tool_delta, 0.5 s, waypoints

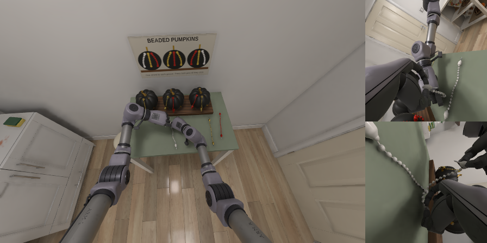R -29 762 427, 9 74 66, -94 -16 30, 0, tips 13 36 108, 22 58 109, 5 44 66, -11 40 59, -27 38 54. L -94 662 369, 38 87 31, -90 27 35, 0, tips 13 -35 109, 22 -55 110, 5 -45 63, -12 -43 56, -28 -41 51. Base. Head 0 60. Camera 1591, 0 87 50, 100 0 0

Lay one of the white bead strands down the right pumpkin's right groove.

R481520479495524505500t503507497i500493497m500501496r500502498l500501498 L502501494497484531501t503491495i500508496m500500500r500500500l500500500 B500500500
